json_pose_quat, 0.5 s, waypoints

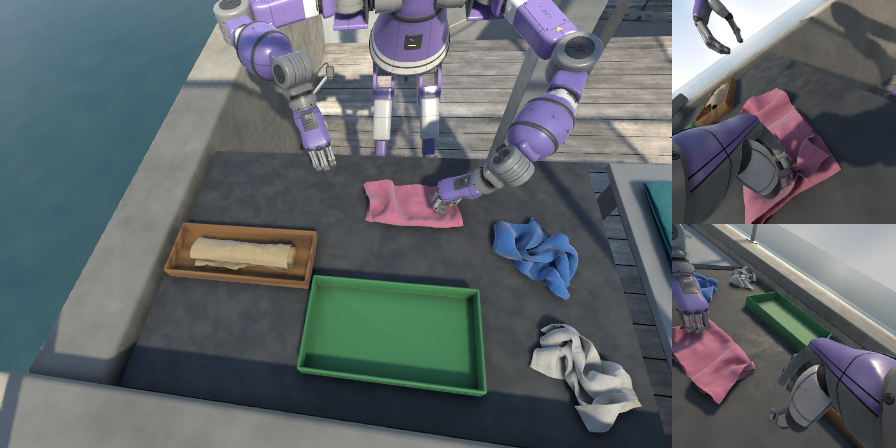R 500 -232 969, -8 12 -99, 96 26 -5, 31, tips 15 24 124, 21 70 125, 4 70 125, -12 70 122. L 543 85 814, -5 -1 -100, 8 100 -2, 0, tips 16 -43 121, 21 -57 123, 4 -57 123, -13 -59 122. Base. Camera 1119 -97 1647, -52 -13 -85, -7 99 -11
{"right": {"position": [0.500, -0.232, 0.969], "rotation": [0.070, -0.607, -0.791, -0.022], "gripper": 0.031, "thumb": [0.015, 0.024, 0.124], "index": [0.021, 0.070, 0.125], "middle": [0.004, 0.070, 0.125], "ring": [-0.012, 0.070, 0.122]}, "left": {"position": [0.543, 0.085, 0.814], "rotation": [0.024, -0.042, -0.999, 0.007], "gripper": 0.000, "thumb": [0.016, -0.043, 0.121], "index": [0.021, -0.057, 0.123], "middle": [0.004, -0.057, 0.123], "ring": [-0.013, -0.059, 0.122]}, "base": [0.000, 0.000, 0.000]}

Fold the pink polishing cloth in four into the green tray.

{"left": {"position": [0.542, 0.083, 0.810], "rotation": [0.025, -0.042, -0.999, 0.007], "thumb": [0.018, -0.060, 0.114], "index": [0.020, -0.044, 0.119], "middle": [0.004, -0.052, 0.122], "ring": [-0.013, -0.054, 0.122]}}
